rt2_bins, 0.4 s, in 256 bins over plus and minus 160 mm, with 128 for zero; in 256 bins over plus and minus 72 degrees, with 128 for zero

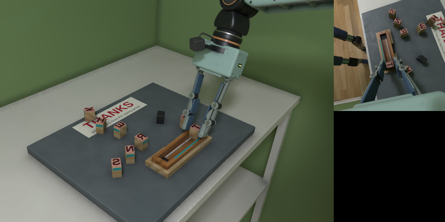R 593 -106 70, -14 40 -91, 94 33 -1, 31. Camera 122 300 493, 70 -48 -54, -54 -84 6

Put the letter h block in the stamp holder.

0 128 128 134 128 128 128 184
